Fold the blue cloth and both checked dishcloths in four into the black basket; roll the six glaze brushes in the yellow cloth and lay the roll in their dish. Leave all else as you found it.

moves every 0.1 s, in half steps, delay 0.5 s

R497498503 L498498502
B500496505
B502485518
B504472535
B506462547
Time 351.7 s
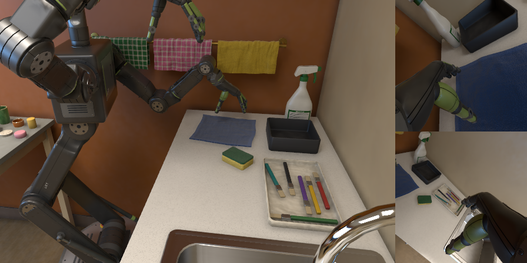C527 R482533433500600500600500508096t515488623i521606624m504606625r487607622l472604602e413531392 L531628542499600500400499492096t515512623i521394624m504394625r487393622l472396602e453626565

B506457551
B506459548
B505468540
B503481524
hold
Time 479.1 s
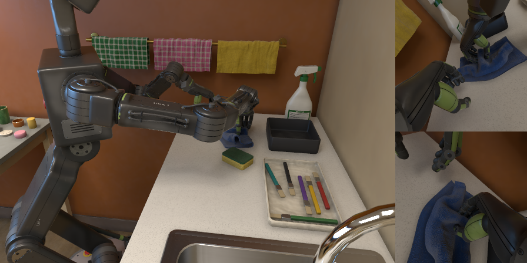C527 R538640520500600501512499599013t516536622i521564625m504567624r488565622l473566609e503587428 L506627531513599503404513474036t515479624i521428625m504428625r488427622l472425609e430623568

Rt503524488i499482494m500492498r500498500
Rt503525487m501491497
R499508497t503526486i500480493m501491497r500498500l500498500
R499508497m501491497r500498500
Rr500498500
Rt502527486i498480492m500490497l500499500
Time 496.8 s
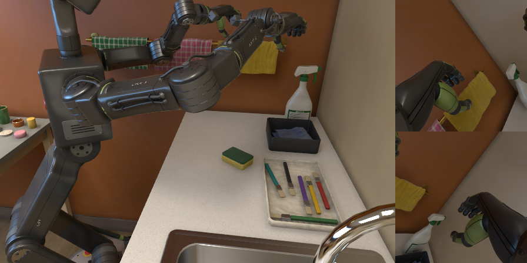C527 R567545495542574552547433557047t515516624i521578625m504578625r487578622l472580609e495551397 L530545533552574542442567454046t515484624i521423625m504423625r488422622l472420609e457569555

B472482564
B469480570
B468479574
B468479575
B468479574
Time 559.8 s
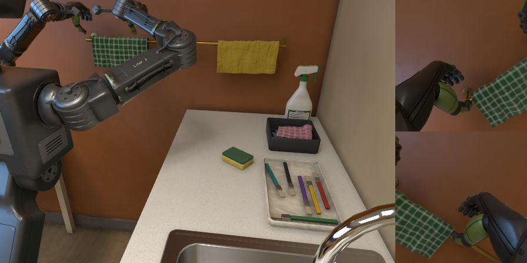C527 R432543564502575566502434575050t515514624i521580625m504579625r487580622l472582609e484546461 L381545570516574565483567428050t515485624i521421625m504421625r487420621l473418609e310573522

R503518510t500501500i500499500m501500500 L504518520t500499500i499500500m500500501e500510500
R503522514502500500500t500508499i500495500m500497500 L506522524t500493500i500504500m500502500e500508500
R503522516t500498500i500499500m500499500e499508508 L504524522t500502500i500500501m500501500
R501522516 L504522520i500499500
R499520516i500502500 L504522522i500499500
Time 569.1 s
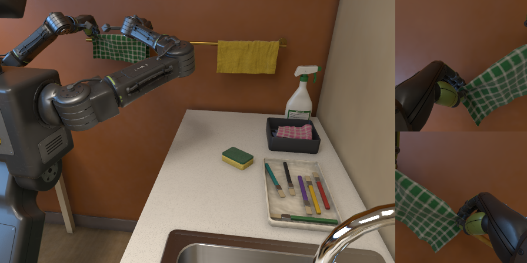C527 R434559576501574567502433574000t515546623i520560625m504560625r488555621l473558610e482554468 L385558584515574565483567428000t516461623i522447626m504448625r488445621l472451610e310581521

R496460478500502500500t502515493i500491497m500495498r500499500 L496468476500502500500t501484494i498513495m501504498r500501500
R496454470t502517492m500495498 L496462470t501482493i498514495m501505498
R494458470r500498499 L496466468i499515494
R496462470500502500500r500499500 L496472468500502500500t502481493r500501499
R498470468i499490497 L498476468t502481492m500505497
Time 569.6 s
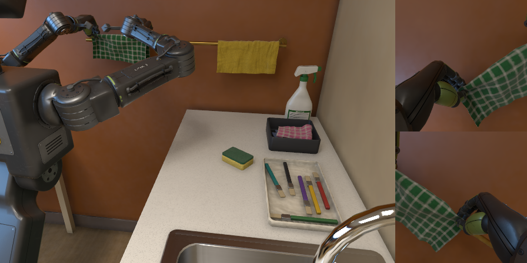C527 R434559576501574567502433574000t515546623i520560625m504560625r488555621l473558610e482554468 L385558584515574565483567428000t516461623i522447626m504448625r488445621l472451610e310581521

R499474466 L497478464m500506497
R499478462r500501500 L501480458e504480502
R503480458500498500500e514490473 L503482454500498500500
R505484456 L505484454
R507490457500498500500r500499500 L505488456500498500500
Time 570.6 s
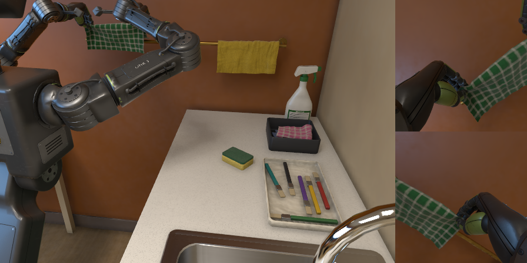C527 R435543558501574567502433574000t515547622i520560625m504558625r488554621l473558610e487546458 L385545565516574565482567428000t516460623i524448626m504449625r488447620l472451610e312572522

R504532470498498500500r500499500 L503534464498498500500
R502536472498498500500 L502534468
R499522482 L498522480498498500500
R497506492
Rr500501500
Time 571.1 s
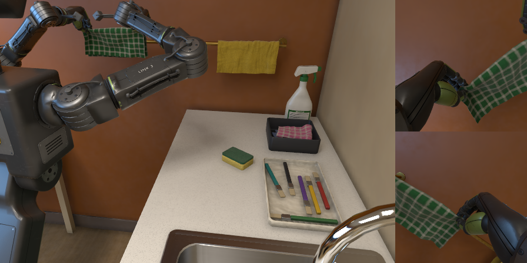C527 R437547549500575566500434575000t515547622i520560625m504558625r488554621l473558610e491549450 L387549554514575565484566427000t516460623i524448626m504449625r488447620l472451610e316572522

hold
hold
Rr500499500 B500500499
R498496498 B501501493
B504501485
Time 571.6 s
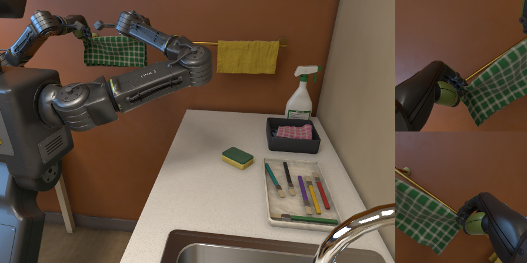C527 R437553544499575566500434575000t515547622i520560625m504558625r488553621l473558610e495553446 L388555549513576564485565426000t516460623i524448626m504449625r488447620l472451610e317576522

R496498500500498500500r500501500 L498498498 B507502475
B509503466
B511504457
Rr500499500 B513505449
B515506442
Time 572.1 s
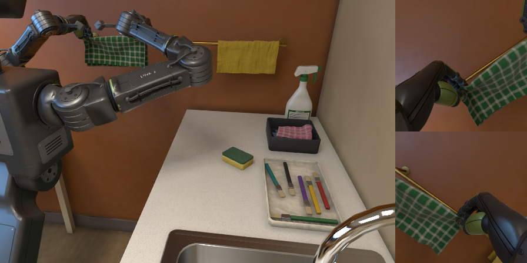C527 R439553544501575566501434575000t515547622i520560625m504558625r488553621l473558610e495553445 L389555549514576564484565426000t516460623i524448626m504449625r488447620l472451610e318575522

B517506436
Rr500501500 B519506431
B520506427
R499498498 B520506424
Rr500499500 B520506422
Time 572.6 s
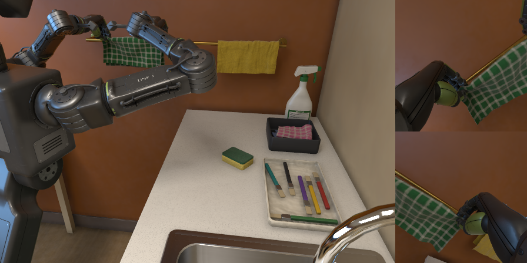C527 R457553538510576565512434575000t515547622i520560625m504558625r488553621l473558610e496553432 L409555550524576561473565429000t516460623i524448626m504449625r488447620l472451610e332575534

Li495514494 B521507420
B521507421
Rr500501500 B521506423
Li499516494 B520506425
Lt504482493 B519506428
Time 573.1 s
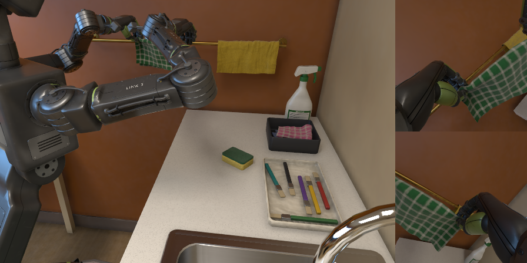C527 R485553520528576559532435568000t515547622i520560625m504558625r488554621l473558610e494553408 L442555545539576552454565439000t516459623i524448626m504449624r488447620l472451610e363575550

Rr500499500 B517506433
Lt503480492 B516506439
B514505446
Rr500501500 B512504453
B510503461
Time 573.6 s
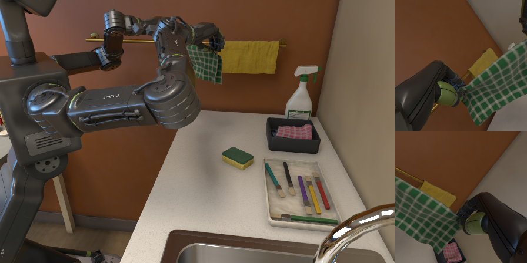C527 R509553492544576549551434556000t516547622i520560625m504558624r488554621l473558610e484553382 L476555529553576538438565456000t514459623i521447626m504449625r488447620l472451610e402575557

B508503470
Rr500499500 B506502479
B503501488
hold
Rr500501500
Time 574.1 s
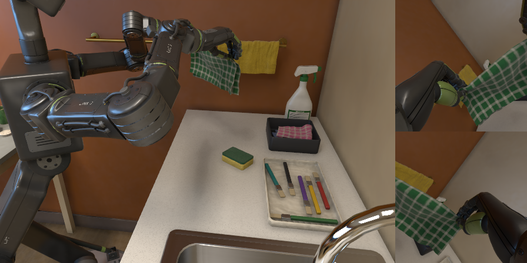C527 R520553468553575538561434544000t516547622i520560625m504558624r488553621l473558610e472553366 L495555512560576526430565470000t515460623i522448626m504449625r488447620l472451610e431575554

hold
hold
Rr500499500
hold
hold
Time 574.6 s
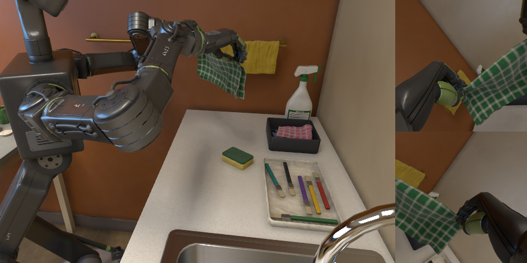C527 R522553462555576535564434540000t516547622i520560625m504558624r488553621l473558610e468553361 L500555507561576522429565474000t515460623i522448626m504449625r488447620l472451610e440575552

Rr500501500
hold
hold
R498502504r500499500 L498502504
R498518512497502505500 L504520513499502506500
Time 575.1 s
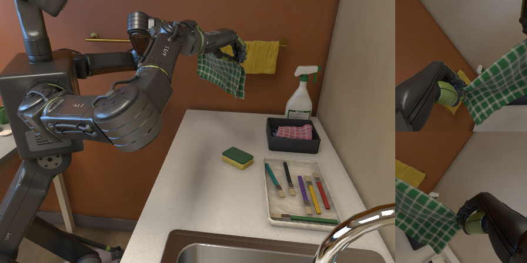C527 R522553462555576535564434540000t516547622i520560625m504558624r488553621l473558610e468553361 L500555507561576522429565474000t515460623i522448626m504449625r488447620l472451610e439575552

R500538522494506512500 L511538526496506512500
R501546528491506513500r500501500 L515546532494506515500
R501546530491506513500 L515548532494506515500
R500546527493506514500 L513546531495506513500
R499546524494506512500r500499500 L511546531495506513500
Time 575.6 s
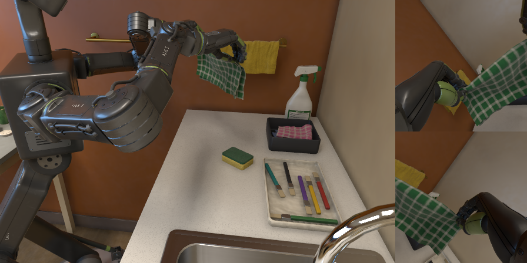C527 R522554462555576535564435540000t516547622i520560625m504558624r488553621l473558610e468553362 L500556507561576522429565474000t515460623i522448626m504449625r488447620l472451610e439576552

R499546524492508512500e519496537 L509546530497506514500
R500546527491508513500e520496540 L509546531497506514500
R499544529493506514500r500501500e519498541 L508544533494506515500
R499546529494506512500 L505546534494506515500
R499546529494506512500 L503546533497506514500
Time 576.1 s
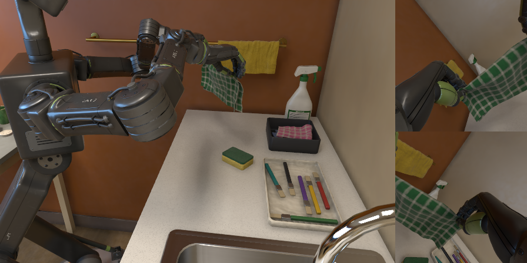C527 R523568469546585526574447541000t516548622i520561625m504558624r488554621l473558610e473553370 L504569515551585515419553475000t515460623i522448626m504449625r488447620l472451610e435584558

R499546529494506515500r500499500 L503546533497506514500e476514521
R496544529494506515500 L503546533497508514500
R493546530494506512500 L503544533497508514500
R491546531494506512500r500501500 L503544533497506514500
R489546530495506513500 L502546535497506514500
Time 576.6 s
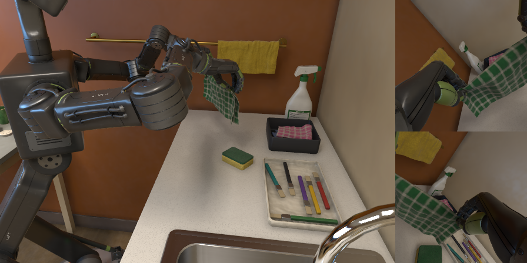C527 R523582476536592517583460539000t516548622i520561625m504558624r488554621l473558610e478553380 L506583523538592509411540479000t515460623i522448626m504449625r488447620l472451610e429591564

R489546530495506513500e510508546 L503546533497506514500
R488546532494506515500r500499500 L500546534499506515500
R488544532494506515500 L500544534499506515500
R487542529495506513500 L500540531498506512500
R491526518496504507500r500501500 L499524520498504508500
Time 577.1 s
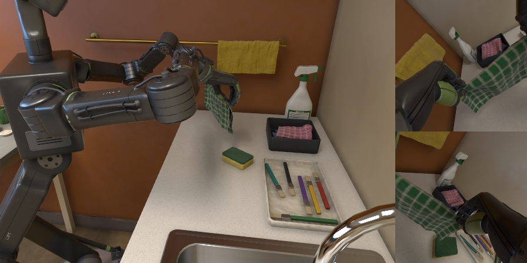C527 R521595484524597510590474536000t516548622i520561625m504558624r488553621l473558610e483556392 L507597532526597505405526484000t515460623i522448626m504449625r488447620l472451610e422596568

hold
hold
Rr500499500
hold
R498498499
